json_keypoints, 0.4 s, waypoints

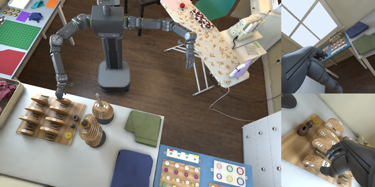R 668 -366 152, -11 -1 -99, 92 -38 -10, 27, tips 13 19 104, 18 59 105, 3 59 105, -11 60 102, -23 61 92. L 505 628 450, 21 1 -98, -98 -5 -21, 81, tips 13 10 103, 18 -89 104, 3 -90 105, -11 -90 102, -24 -88 86. Base. Camera 1290 156 1569, -42 9 -90, 3 100 8
{"right": {"points": [680.7, -364.6, 270.9, 645.9, -356.9, 153.9, 689.6, -374.8, 149.4], "thumb": [12.8, 19.2, 104.1], "index": [17.5, 59.3, 105.3], "middle": [3.1, 59.3, 105.1], "ring": [-10.8, 59.5, 102.0], "little": [-22.7, 61.0, 92.0]}, "left": {"points": [479.2, 627.4, 566.9, 455.4, 626.0, 439.0, 553.6, 630.6, 460.2], "thumb": [12.7, 10.3, 103.3], "index": [17.7, -89.0, 104.3], "middle": [3.3, -89.5, 105.2], "ring": [-10.5, -90.1, 102.1], "little": [-23.7, -87.9, 85.7]}, "base": [0.0, 0.0, 0.000]}

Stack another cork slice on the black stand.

{"right": {"points": [688.5, -373.3, 264.3, 651.8, -380.3, 147.9, 697.6, -392.2, 143.8], "thumb": [12.9, 19.1, 104.1], "middle": [3.1, 59.9, 105.3], "ring": [-10.8, 59.5, 102.1], "little": [-22.7, 60.8, 92.0]}, "left": {"points": [479.1, 627.6, 566.6, 455.4, 626.1, 438.7, 553.6, 630.8, 460.0]}, "base": [0.1, 0.0, 0.000]}
